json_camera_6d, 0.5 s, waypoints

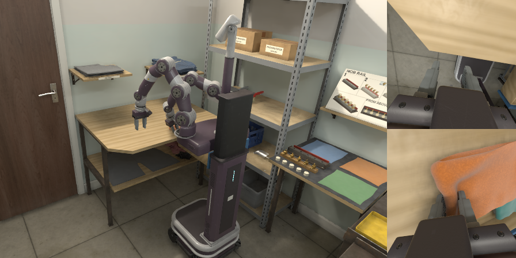R -135 9 2102, 21 73 65, 75 -55 38, 27. L -346 -13 1822, -8 88 46, 79 -23 58, 45. Base. Camera 1744, 6 -90 -43
{"right": {"position": [-0.135, 0.009, 2.102], "rotation": [-0.633, -0.407, 0.658, 0.746, -0.549, 0.378], "gripper": 0.027}, "left": {"position": [-0.346, -0.013, 1.822], "rotation": [-0.613, -0.411, 0.675, 0.786, -0.226, 0.576], "gripper": 0.045}, "base": [0.000, 0.000, 0.000]}

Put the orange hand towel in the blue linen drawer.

{"right": {"position": [-0.129, 0.006, 2.105], "rotation": [-0.633, -0.407, 0.658, 0.742, -0.559, 0.369], "gripper": 0.007}, "left": {"position": [-0.347, -0.013, 1.822], "rotation": [-0.613, -0.411, 0.675, 0.786, -0.225, 0.576], "gripper": 0.045}, "base": [0.000, 0.000, 0.000]}
